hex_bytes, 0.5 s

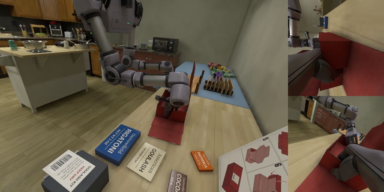R 147 389 594, -11 98 15, 24 -12 96, 0, tips 15 40 123, 21 52 125, 5 52 125, -11 51 121, -29 49 109. L 270 393 799, 64 68 -35, 48 1 88, 0, tips 12 -45 122, 21 -58 127, 5 -55 125, -11 -51 122, -29 -51 109. Base. Camera 1241, 3 44 90, 100 -7 0

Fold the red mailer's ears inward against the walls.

80B80B7837FF7FE81FFD17E472F83880E8C584F80085A82880082C8048008158007E17FC7E0800800800FE9800800800800800800800800800800800800800800800800800800
